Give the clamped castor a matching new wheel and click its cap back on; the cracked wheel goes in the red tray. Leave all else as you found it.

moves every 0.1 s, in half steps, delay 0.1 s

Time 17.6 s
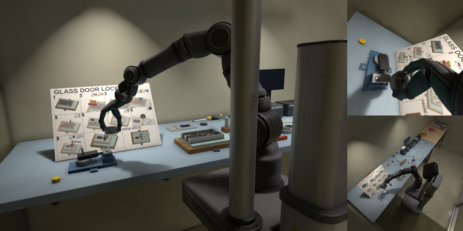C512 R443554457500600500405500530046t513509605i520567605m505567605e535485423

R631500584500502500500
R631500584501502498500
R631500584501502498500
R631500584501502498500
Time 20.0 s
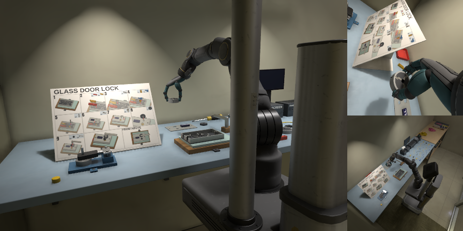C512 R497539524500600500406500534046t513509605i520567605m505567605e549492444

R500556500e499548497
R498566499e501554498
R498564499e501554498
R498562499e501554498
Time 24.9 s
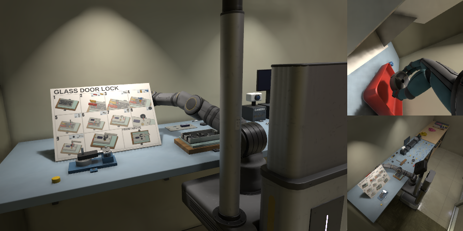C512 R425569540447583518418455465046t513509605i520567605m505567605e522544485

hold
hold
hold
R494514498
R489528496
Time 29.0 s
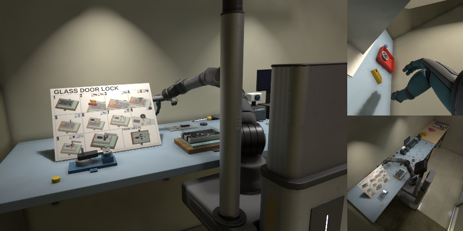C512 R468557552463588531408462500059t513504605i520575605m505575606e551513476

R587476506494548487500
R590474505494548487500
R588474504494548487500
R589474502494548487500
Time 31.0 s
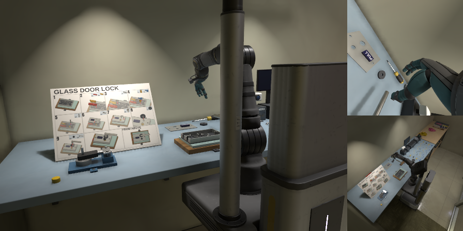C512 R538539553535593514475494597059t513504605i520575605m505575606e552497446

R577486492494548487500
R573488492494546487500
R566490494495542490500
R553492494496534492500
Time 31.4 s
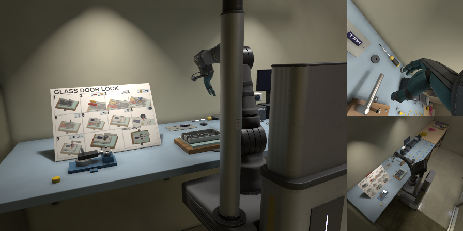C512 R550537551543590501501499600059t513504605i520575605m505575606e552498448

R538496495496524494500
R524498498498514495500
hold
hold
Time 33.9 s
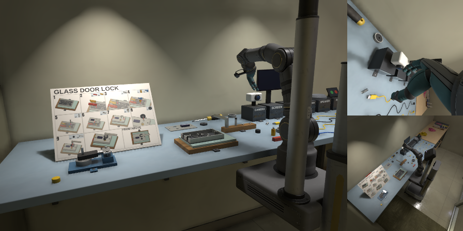C512 R612535572546588492517500599059t513504605i520575605m505575606e605499473

hold
R488506509502504505500t500496500i500504500m500504500
R476510519504508512500
R458516534509516522500
R443520545511520529500
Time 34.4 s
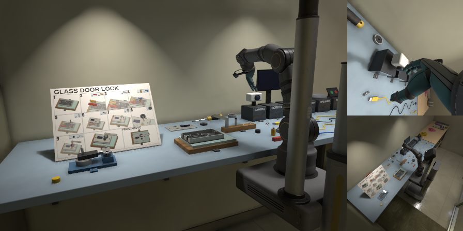C512 R610536573543590492520500598065t512501605i520578606m505578606e605499474

R433526555513524535500
R428528559514526539500
R429530560515526540500
R434532559515526540500
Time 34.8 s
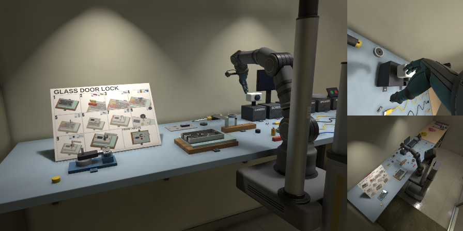C512 R599539581524597493533498595066t512500605i520579605m505579606e602503482

R445538559515526540500
R454544562515526540500
R463558572515526535500
R472572583514524531500
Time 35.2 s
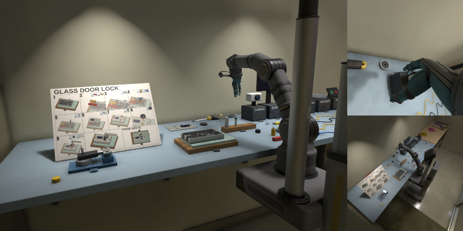C512 R589545591503600500546499589066t512500605i520579605m505579606e599508491

R488588591513522524500
R504598593512520519500
R518602592512518515500
R526600586512516515500
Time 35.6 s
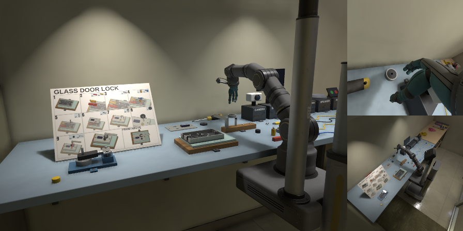C512 R587560607489599507558500582066t512500605i520579605m505579606e597522504

R525586573510514512500
R521566554507510509500
R513542535
hold
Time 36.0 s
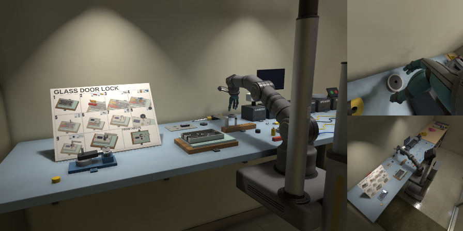C512 R590571616484598512563500578066t512500605i520579605m505579606e598532511

R504510508502502501500
hold
R500502500
hold
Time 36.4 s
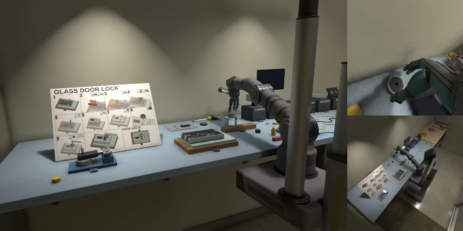C512 R591573618484598513563500577066t512500605i520579605m505579606e598536513

hold
R501510503
R501518504
R500526506
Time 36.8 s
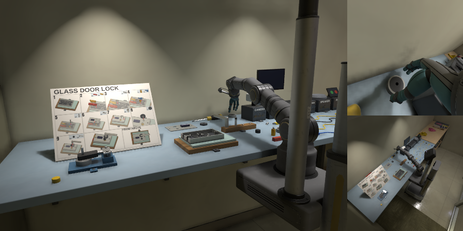C512 R591574618484598513563500577066t512500605i520579605m505579606e598536513

R501530504
R501532503500498500500
R502534501
R500528500
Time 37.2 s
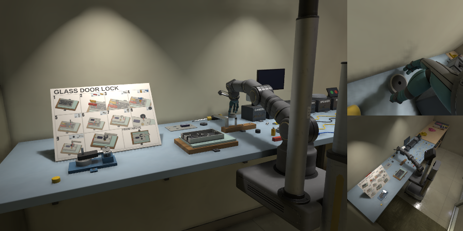C512 R591577619484598513563500578066t512500605i520579605m505579606e598537513

R500524500
hold
hold
hold
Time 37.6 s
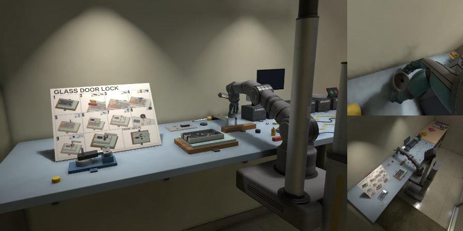C512 R591581619484598513563500578066t512500605i520579605m505579606e598536513

hold
Rt500501500i500498500m500498500
Rt500504500i500496500m500495500
Ri500496500
Rt500504500i500496500m500495500
Rt500504500i500496500m500495500
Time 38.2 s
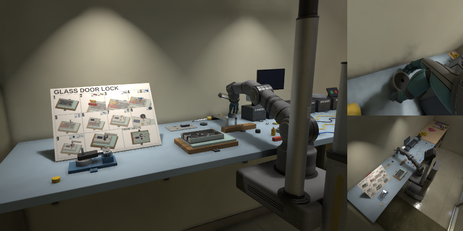C512 R591581619484598513563500578060t513503605i520576605m505575606e598536513

Ri500495500m500495500
Rt500504500i500496500m500495500
Ri500495500m500495500
Rt500504500i500495500m500494500
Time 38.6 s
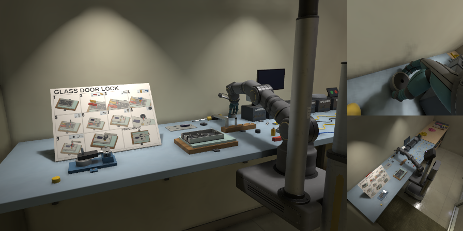C512 R591581619484598513563500578051t513507605i520570605m505569606e598536513

Rt500499500i500495500m500500499
Ri500498500
Rt500505500m500497499
Rt501512499i499497499m500494499
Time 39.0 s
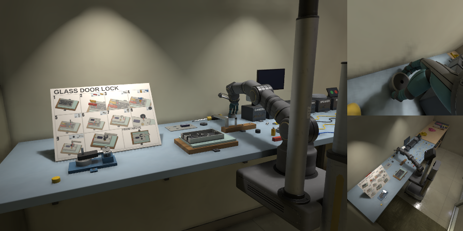C512 R591581619484598513563500578049t513505605i520566606m505568605e598536513

Rt501516499i499494499m500492499
hold
Ri500493500m500491499
Ri500493499
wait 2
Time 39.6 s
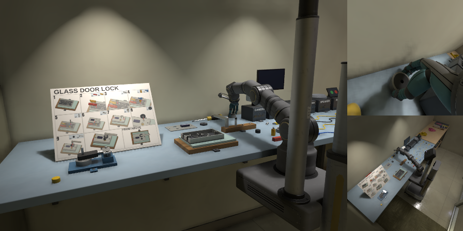C512 R591581619484598513563500578046t513508605i520566605m505566605e598536513

R497482497
R491460490
R477428477
R464408459500496500500
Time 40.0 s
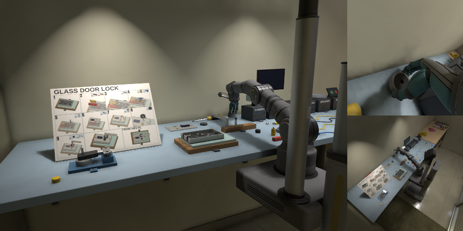C512 R590577618484598513563500578046t513507605i520565605m505566606e597534512

R449402441500488500500
R436406424500482500500
R428420410500480500500
R424434400500478500500
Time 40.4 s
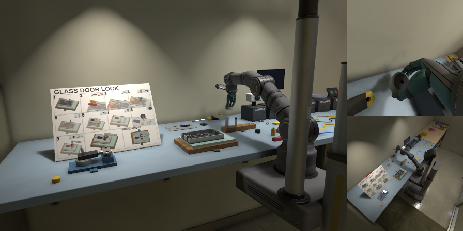C512 R583564611483598513559500581046t513507605i520565605m505566606e596524506

R427454401497476501500
R432468405497470501500
R437482409498462499500
R438490407500456500500
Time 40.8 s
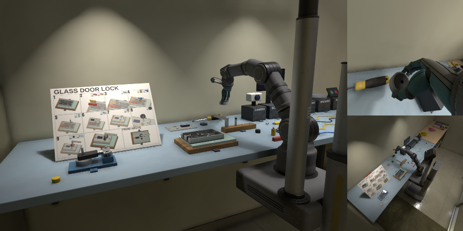C512 R572555596482598510548500588046t513507605i520565605m505566606e595510492

R432496399500452500500
R427500391500452500500
R425500384498450499500
R424502381498450499500
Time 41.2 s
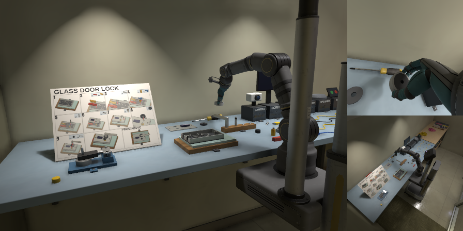C512 R561553580480598506525499597046t513507605i520565605m505566606e599502480

R423502378497450501500
R420502380497450501500
R420502380497450501500
R422502380500450500500
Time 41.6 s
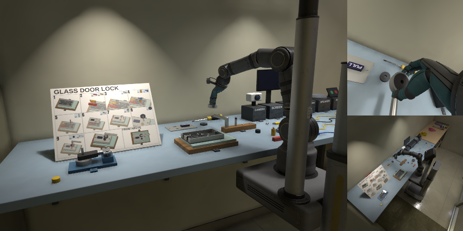C512 R547553559479598499495500600046t513507605i520565605m505566606e603497466

R422502380500450500500
R422502380500452500500
R422502380498452499500
R422502380498450499500
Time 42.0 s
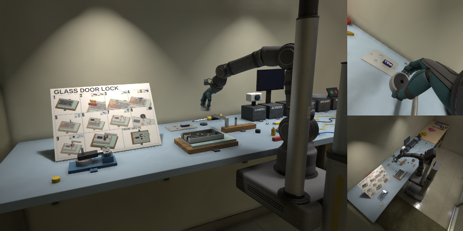C512 R536553542480598495472500596046t513507605i520565605m505566606e605496460

R420502380498450499500
R422502382499450502500
R426502388499450502500
R431502396499450502500t500515498m500492497
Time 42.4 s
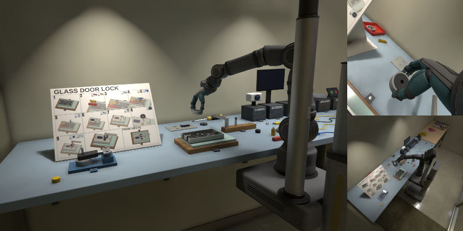C512 R522553520483598489444500583046t513507605i520565605m505566606e607496455

R432504401498454499500
R430504400498458499500
R424506394498462499500
R419506390500464500500
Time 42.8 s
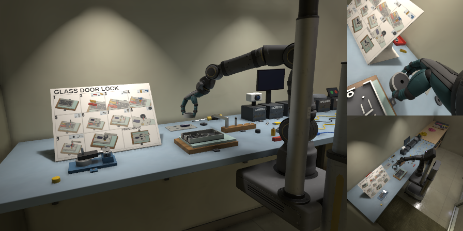C512 R513554506486598485427500569046t513507604i520565605m505566605e606496455

R416508386499464502500
R412508385499464502500
R414510386499464502500
R418510392500464500500
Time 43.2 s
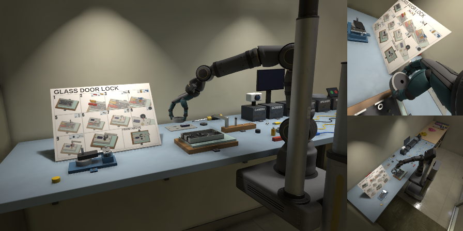C512 R500554489489598482415500553046t513507604i520565605m505566605e601497458

R432510412500470500500
R450508433499476502500
R470506459
hold
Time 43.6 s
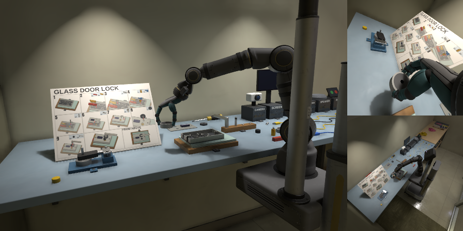C512 R489556473493598481407500538046t513507604i520565605m505566605e594498462

R494502494
hold
hold
hold
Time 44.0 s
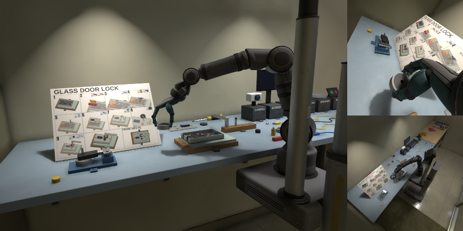C512 R486556471492598480406500535046t513507604i520565605m505566605e592499463

B500501500
B500507500
B501518500
B501532500
B501544500
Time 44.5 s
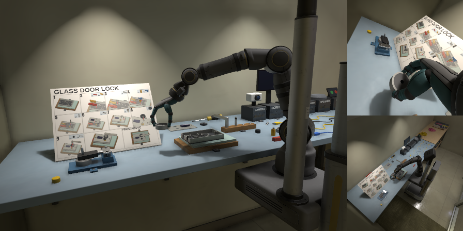C512 R484556470492598480406499535046t513507604i520565605m505566605e589499461

B502553500
B502560500
B502564499
B502564499
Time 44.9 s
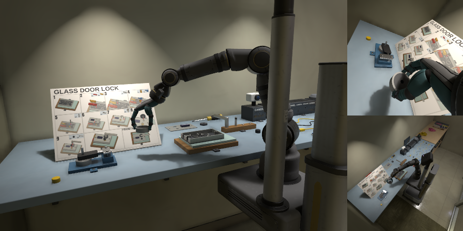C512 R464556461492598480406500535046t513507604i520565605m505566605e570499453

B502561500
B502556500
B502549499
B501538500
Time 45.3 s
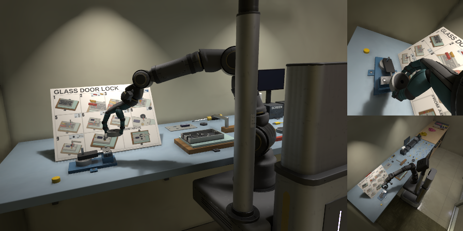C512 R440556451492598480406500535046t513507604i520565605m505566605e546499443

B501525500
B500512500
hold
hold
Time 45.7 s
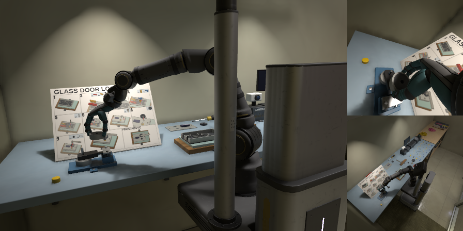C512 R429556447492598480406500535046t513507604i520565605m505566605e535499438

hold
R500502500
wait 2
R487508495
R470516489
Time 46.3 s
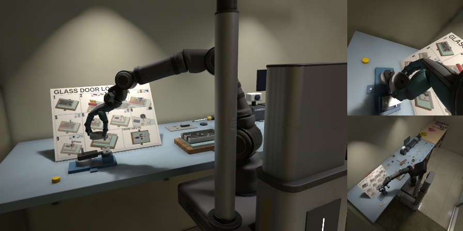C512 R429556447492598480406500535046t513507604i520565605m505566605e535499438

R450526480
R439530474
R441530474
R450526480
